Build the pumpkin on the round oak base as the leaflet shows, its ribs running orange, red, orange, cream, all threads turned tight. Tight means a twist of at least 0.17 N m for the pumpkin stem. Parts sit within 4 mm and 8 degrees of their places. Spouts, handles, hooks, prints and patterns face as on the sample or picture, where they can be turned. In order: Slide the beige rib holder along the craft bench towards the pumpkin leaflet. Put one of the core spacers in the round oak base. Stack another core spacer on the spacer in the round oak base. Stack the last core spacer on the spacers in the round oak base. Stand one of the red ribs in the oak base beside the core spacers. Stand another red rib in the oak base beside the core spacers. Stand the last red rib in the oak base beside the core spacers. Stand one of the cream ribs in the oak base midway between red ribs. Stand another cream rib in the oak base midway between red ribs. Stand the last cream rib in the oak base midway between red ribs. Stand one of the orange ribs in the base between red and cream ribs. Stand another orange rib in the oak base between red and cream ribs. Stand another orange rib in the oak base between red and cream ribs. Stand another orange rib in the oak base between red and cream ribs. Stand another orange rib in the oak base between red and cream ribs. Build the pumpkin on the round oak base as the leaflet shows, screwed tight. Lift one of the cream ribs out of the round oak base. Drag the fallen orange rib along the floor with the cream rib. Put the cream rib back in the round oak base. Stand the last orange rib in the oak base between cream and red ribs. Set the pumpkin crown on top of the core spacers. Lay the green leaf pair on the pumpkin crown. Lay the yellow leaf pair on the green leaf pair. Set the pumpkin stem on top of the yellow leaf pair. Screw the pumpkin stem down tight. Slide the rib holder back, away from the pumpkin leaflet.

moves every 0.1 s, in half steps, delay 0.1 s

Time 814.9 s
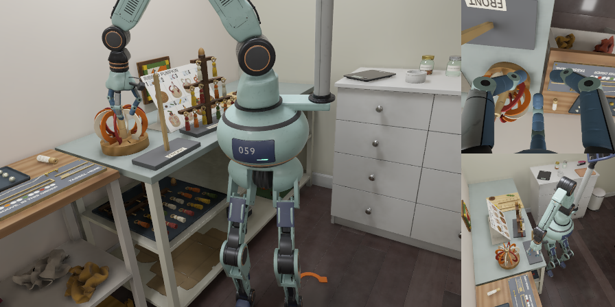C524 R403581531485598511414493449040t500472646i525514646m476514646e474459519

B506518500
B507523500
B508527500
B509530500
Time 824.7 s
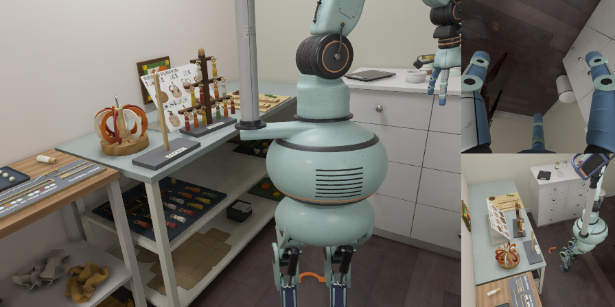C524 R674581520517598493570492571142t500417647i571541647m429541647e603459513

R500508498e500510500
R500518498e498520500
R499528496e494532501
R500534498e492540502
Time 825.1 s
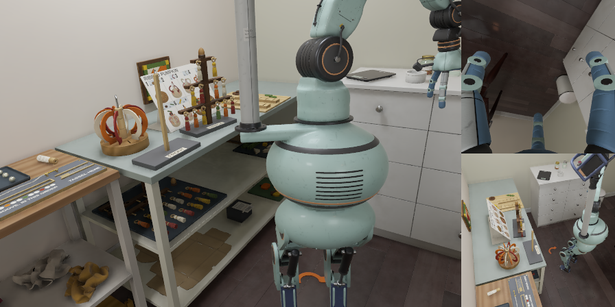C524 R674585519517598493570493571142t500418647i571541647m429541647e603463513

R500542500e494546503
R500546502e499548504
R500550502e503548504
R500544502e501544504
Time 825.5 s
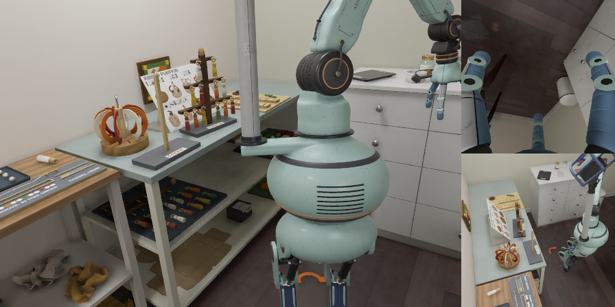C524 R674594519517598493570493571142t500418647i571541647m429541647e602471513

R500538500e498542502
R500538500e498540502
R500540502e501540504
R500540502e501540504
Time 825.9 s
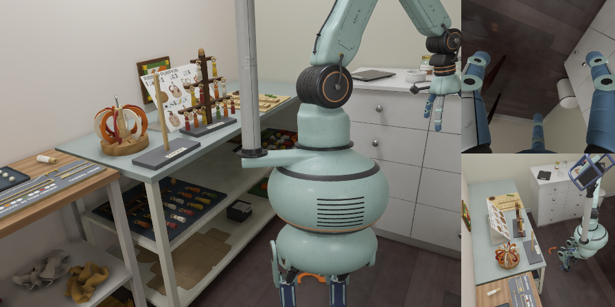C524 R674603519517598493570493571142t500418647i571541647m429541647e602480514

R500538500e498540502
R500540500e499540504
R500540500e499540504
R500542500e501542506
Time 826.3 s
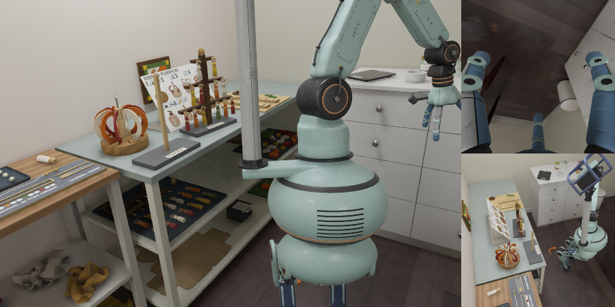C524 R674612519517598493570492571142t500418647i571541647m429541647e602489515

R500542500e499542506
R500544502e500544508
R500542502e497544507
R500542500e498544509
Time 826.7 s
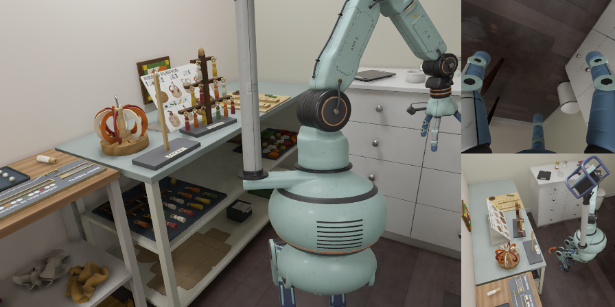C524 R674621520517598493570492571142t500418647i571541647m429541647e602498516

R500542500e498544509
R500544502e498544511
R500542502e498544511
R500540500e496544511
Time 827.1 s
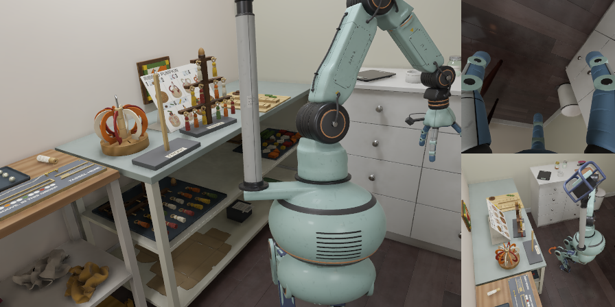C524 R674630520517598493570492571142t500418647i571541647m429541647e602507518

R500538500e494542509
R500540500e496544511
R500540500e496544511
R500540500e498544511
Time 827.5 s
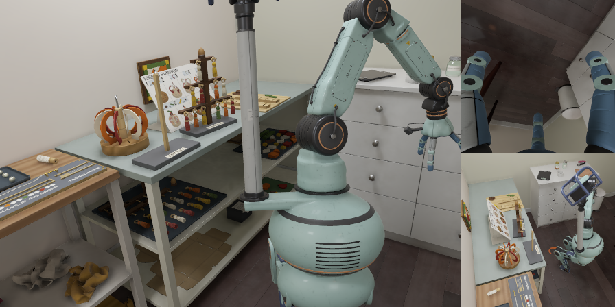C524 R674639520517598494570492571142t500418647i571541647m429541647e601517520

R500542500e498542511
R500536498e498538509
R500530498e495534505
R500520498e496524503
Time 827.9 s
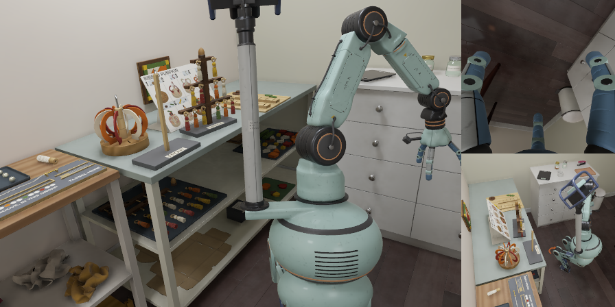C524 R674647520517598494570492571142t500418647i571541647m429541647e600526522

R500512500
R500506500
hold
hold
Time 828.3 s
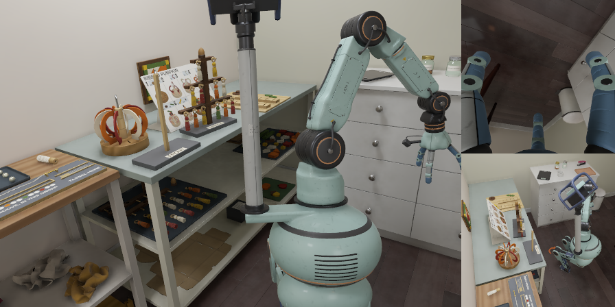C524 R674649519517598494570492571142t500418647i571541647m429541647e600529522

R503512514t500503500i497498500m503498500
R508524531t500512500i490494500m510494500
R512540551500498502500m510494500
R510552565501498504500t500510499i491495499m509495499
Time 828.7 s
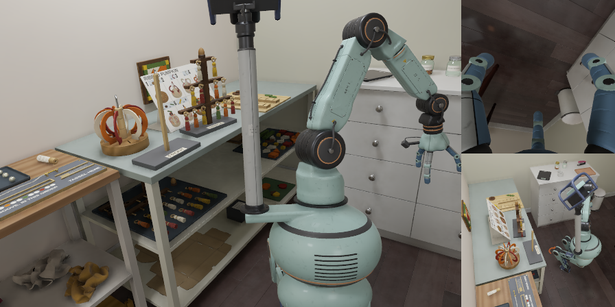C524 R675653524517598493570493571131t500426647i564537648m436537647e602531524

R508562576t500506499i491495499m509495499
R504566583500498502500t500505500i491495500m510495500
R498570586502498502500t500505500i490494500m510494500
R494572585502498502500t500507500i490494500m511494500
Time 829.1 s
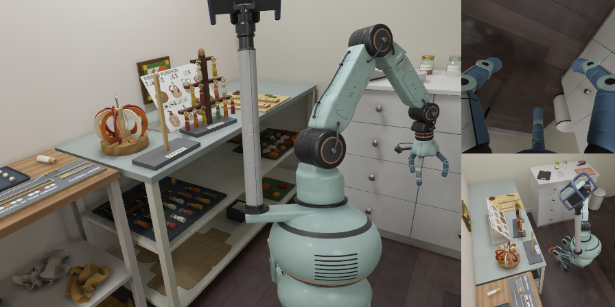C524 R677666541515599493569495572109t500435647i553531647m448530647e610539532

R487572582502500502500t500508500i490494500m510494500
R483572581502500502500t500508500i490494500m510494499
R477572580502500502500t500508500i490494496m510494495
R472574577503500504500t500509500i490494492m510494491
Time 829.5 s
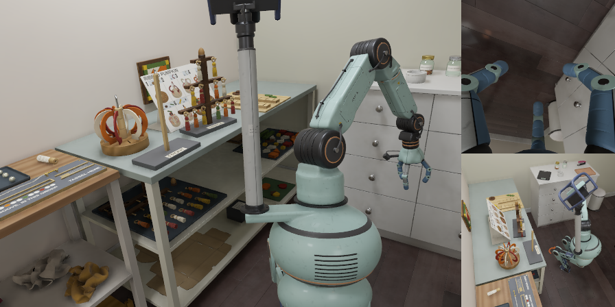C524 R674682559513599494569495572083t500444647i541523647m460523646e615551543

R467574573t500509500i488493487m512493488
R463574572t500511496i490494490m509495491
R458572569502500502500t500512492i497498495m503498495
R454572566t500512489i497499498m502499498
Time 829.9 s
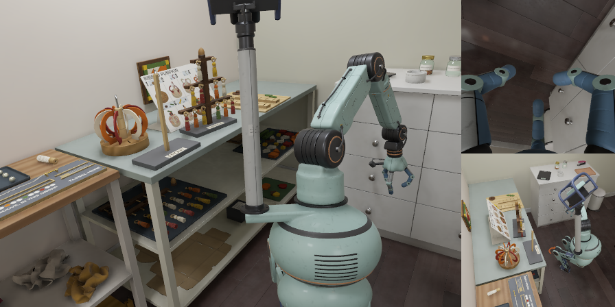C524 R667698575511599495570496572054t500457644i527515634m473515634e616563554

R449574565502500502500t500511490
R446572559t500507498i494497497m505497498
R443572556502500502500t500497503i499499499m501499500
R441572552503502504500t500498500
